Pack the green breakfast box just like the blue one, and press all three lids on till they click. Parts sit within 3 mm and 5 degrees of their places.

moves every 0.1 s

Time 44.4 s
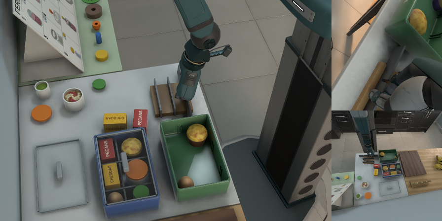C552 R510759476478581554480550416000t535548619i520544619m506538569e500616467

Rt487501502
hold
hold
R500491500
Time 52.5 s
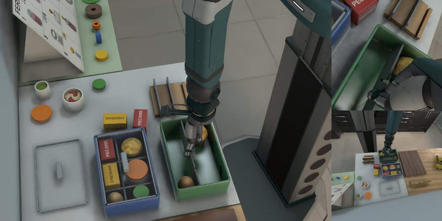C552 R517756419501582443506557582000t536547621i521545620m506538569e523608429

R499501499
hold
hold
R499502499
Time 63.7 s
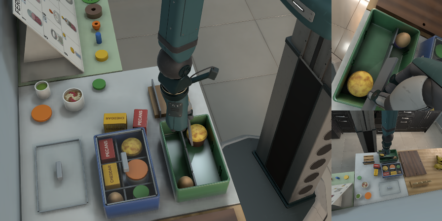C552 R509740438510579560489561422000t536547621i521546621m506538569e518595441

R502500493500482500500
R502500493500482500500
R502500494500482500500
R503500494500482500500
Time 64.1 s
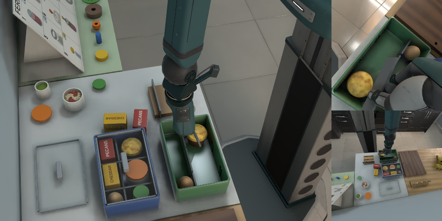C552 R510741435493579560511561421000t536547621i521546621m506538569e521595437

R503500494500482500500
R502500494499481500500
R502500494499481500500
R502499494500482500500
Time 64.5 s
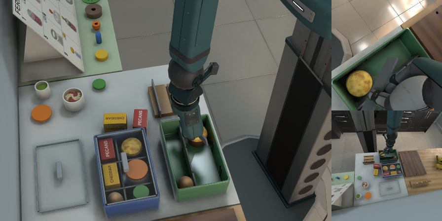C552 R510741432476580556533560427000t536547621i521546621m506538569e523595435

R502499493500482500500
R502500493500482500500
R502500494500482500500
R502500495500483500500
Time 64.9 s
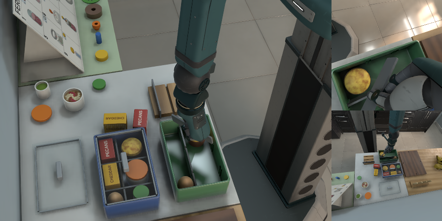C552 R510740428462580547552560439000t536547621i521546621m506538569e525595432

R501500497500490500500
hold
hold
R501500498500492500500
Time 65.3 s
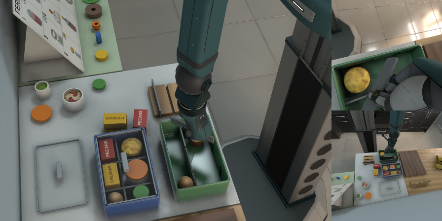C552 R510740428459580544556560443000t536547621i521546621m506538569e526595432

R502500495499484500500
R502500494499482500500
R502500494500482500500
R501500495500482500500
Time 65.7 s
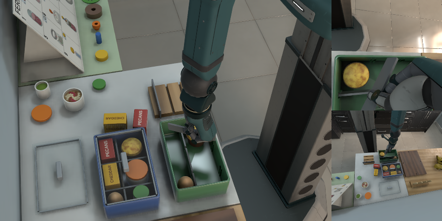C552 R511741425448580530569560460000t536547621i521546621m506538569e528595430

R501500495500482500500
R501501495500485500500
R501503496500488500500
R501502498500493500500
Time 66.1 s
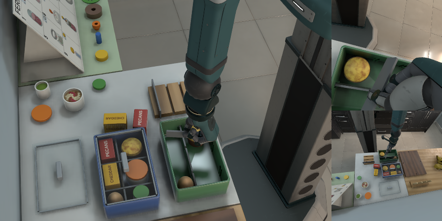C552 R511741422443580519576560476000t536547621i521546621m506538569e529595428

hold
hold
R500505500498502502500
R501511500497502503500
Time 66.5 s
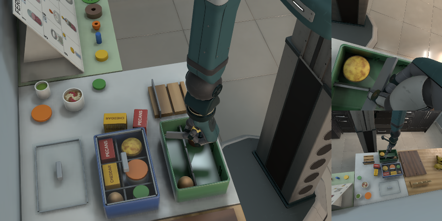C552 R511743422442579518575561474000t536547621i521546621m506538569e529596428

R502512500498497502500
R502511500500492501500
R503508500500488500500
R503506500500485500500
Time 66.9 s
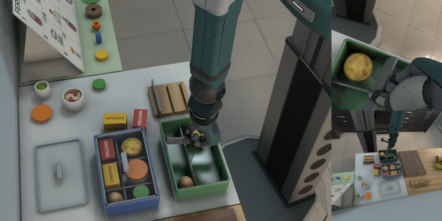C552 R512747422439579509577562484000t536547621i521546621m506538569e528600426

R503505500500486500500
R502504500500490500500
R501502500500494500500
R500500500500498500500
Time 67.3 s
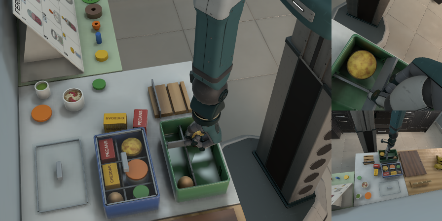C552 R513749421438579501578562495000t536547621i521546621m506538569e529602426

hold
hold
R501504500
R501508500t495502500
R500509500
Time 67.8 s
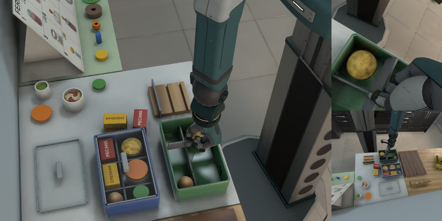C552 R513750421438579501578562494000t536547621i521546621m506538569e528603425

R500508501
R500506502
R499503502
R500503502500501500500
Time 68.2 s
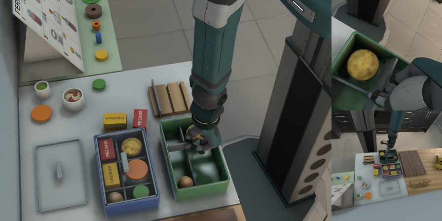C552 R513753422438579501578562494000t537547621i521546621m506538569e528606425

R500505502
R500506502
R499505502
R499505502
